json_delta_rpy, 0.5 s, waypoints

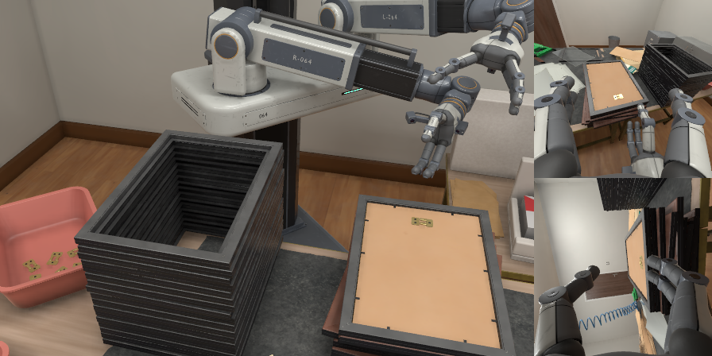R 561 -34 201, 46 -88 -13, -5 12 -99, 66, tips 0 -42 145, 12 41 146, -12 41 147. L 599 20 339, 37 -87 -33, -90 -42 9, 126, tips 0 75 145, 12 -74 147, -12 -74 147. Camera 1159 -736 730, -72 42 -56, 50 86 -1

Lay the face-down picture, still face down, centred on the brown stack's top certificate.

{"right": {"position": {"x": -4.9, "y": 7.4, "z": 28.0}, "rotation": {"roll": 4.2, "pitch": 2.2, "yaw": 0.1}, "grip": 0.53, "thumb": {"thumb_x": 0.0, "thumb_y": -0.4, "thumb_z": 0.0}, "index": {"index_x": 0.0, "index_y": 0.6, "index_z": 0.0}, "middle": {"middle_x": 0.0, "middle_y": 0.0, "middle_z": 0.3}}, "left": {"position": {"x": -0.5, "y": -0.8, "z": 0.7}, "rotation": {"roll": 0.1, "pitch": 0.0, "yaw": 0.0}}}
